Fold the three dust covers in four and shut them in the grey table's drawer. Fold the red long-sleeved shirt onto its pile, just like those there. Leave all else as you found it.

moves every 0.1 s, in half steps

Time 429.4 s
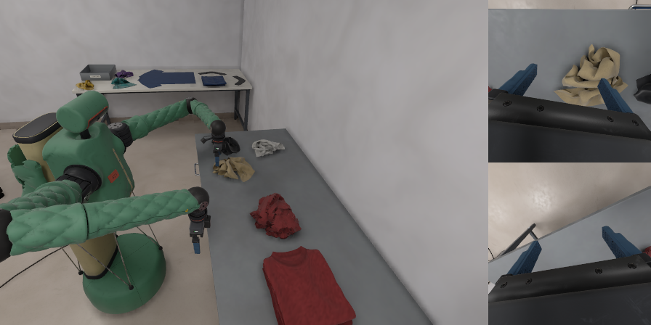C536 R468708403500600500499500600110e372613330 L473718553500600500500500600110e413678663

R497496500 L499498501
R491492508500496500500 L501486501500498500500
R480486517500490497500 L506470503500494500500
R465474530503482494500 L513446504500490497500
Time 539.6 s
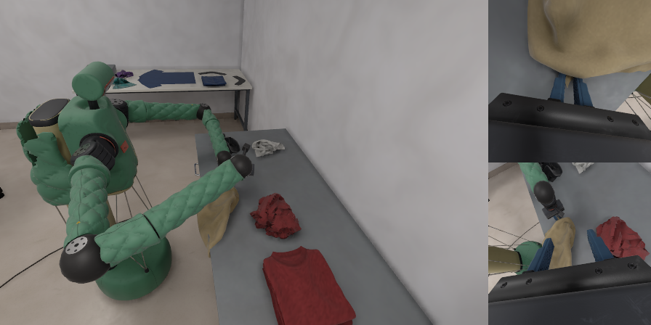C536 R505665461502566575600500498061e406647342 L483755533500600499405500468015e436683649

hold
L497504503500500500497
hold
L499504501501500501495
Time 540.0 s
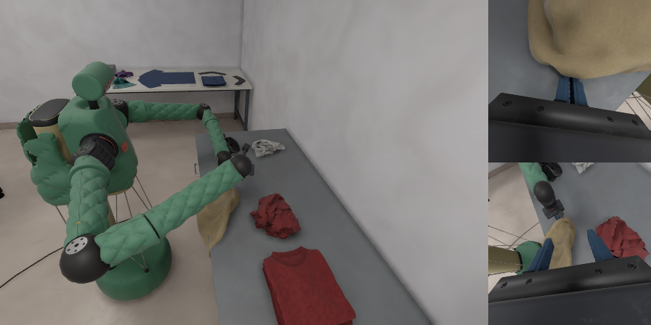C536 R505665461502566575600500498061e406647342 L483755533500600499405500468002e436683649

hold
L497504503
L496500504
L496492510
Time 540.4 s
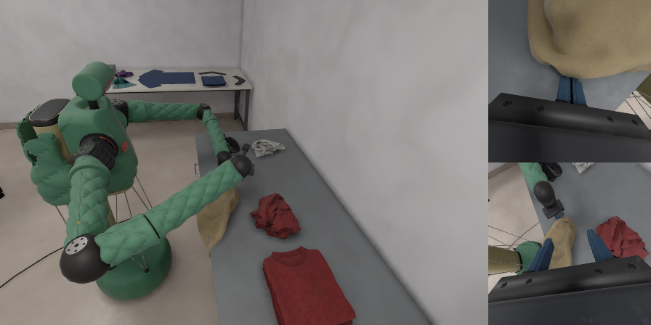C536 R505665461502566575600500498061e406647342 L483755533500600500405500468002e436683649

L494482516
L493472520
L491468522
L493468520
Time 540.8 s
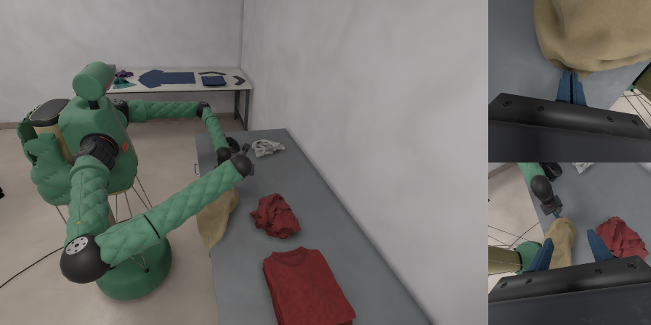C536 R505665461502566575600500498061e406647342 L482750537500600500405500468002e434680652

L494474516
L496480513
hold
hold
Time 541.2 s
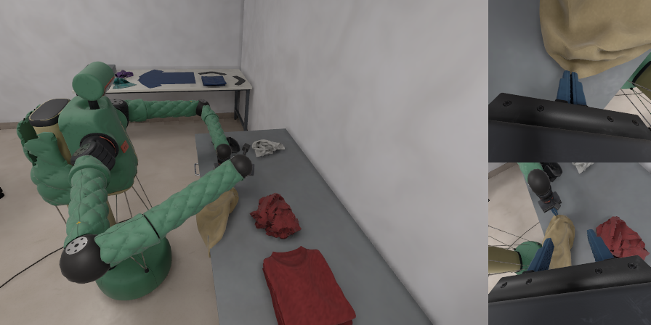C536 R505665461502566575600500498061e406647342 L482747539500600500405500468002e433678655

hold
hold
R497500503 L505476507499494499500
R500506506503500500500 L512454513499488499500
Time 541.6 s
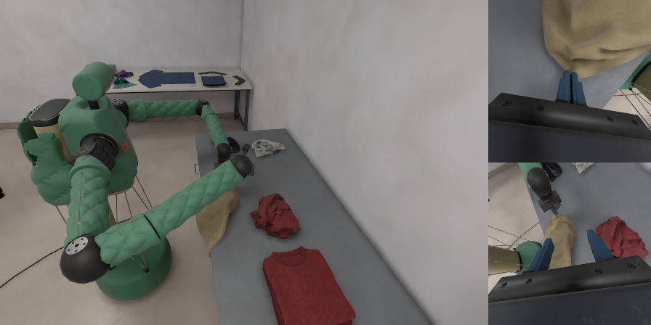C536 R505666461502566575600500498061e406647342 L483744540500600500406500466002e433678655

R503512508507498501500 L522428520500482500500
R506518508510498501500 L530412524500476500500
R506520508508498500500 L534402525500474500500e504448501
R506520508508498500500 L534398528500472500500e504448498
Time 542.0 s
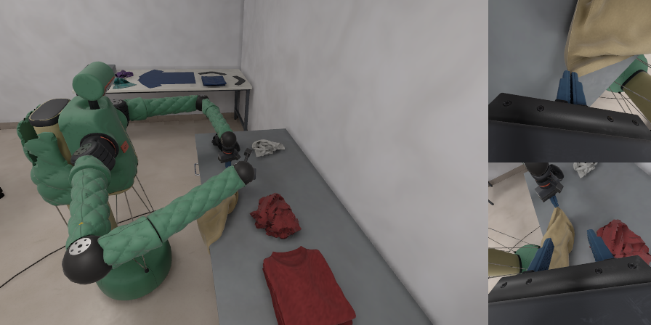C536 R507670463500561579600500499061e407649342 L489727544500600500413500451002e432669657

R505518510508498500500 L531404525500472500500
R506518511508498500500 L528412522500470500500
R506522511510498501500 L522426517500468500500
R508520509510498501500 L518436510500464500500
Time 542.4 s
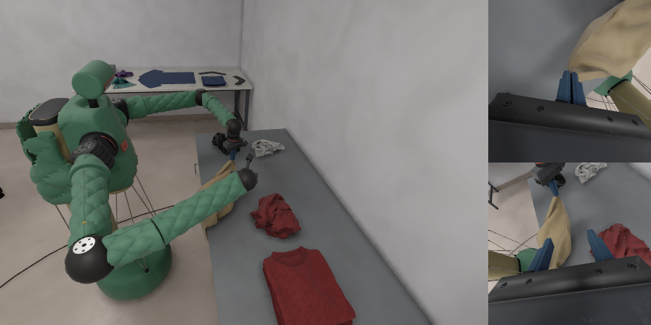C536 R509674465499555583600501501061e408649342 L495711548500600500425500433002e432660658

R507520507508498500500 L513448506501462499500
R506518508508498500500 L512450505501462499500
R505518510508498500500 L510454504500462500500
R505518510510498501500 L509454505500462500500
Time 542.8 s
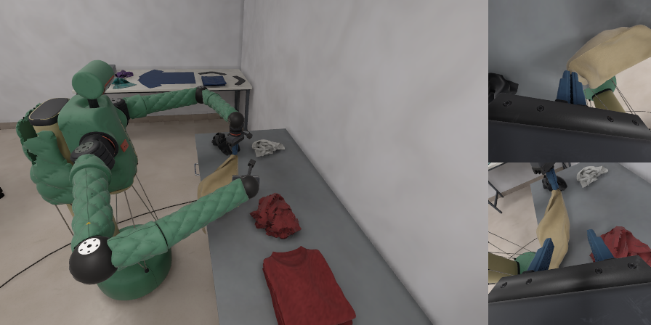C536 R511679466497550586600501503061e410651343 L498701549500600500446500416002e433655657

R506518508508498500500 L510454504500462500500
R506518508507498501500 L512452505500462500500
R505518510507498501500 L510454504500462500500
R506520511510498501500 L510454504500462500500e506476487
